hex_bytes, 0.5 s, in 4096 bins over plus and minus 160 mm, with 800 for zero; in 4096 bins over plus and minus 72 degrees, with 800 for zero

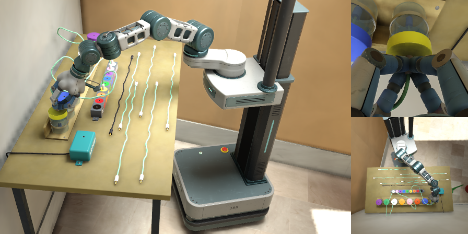R -396 918 1230, -50 86 -8, -49 -35 -80, 5, tips 0 -10 154, 8 0 154, 0 15 157, -17 0 158. Base. Camera 1049, 4 61 79, 100 -6 0

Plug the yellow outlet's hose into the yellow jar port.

A3C6454657DE888946CEC8006EA8749848008B48009918B76738008B8800800800
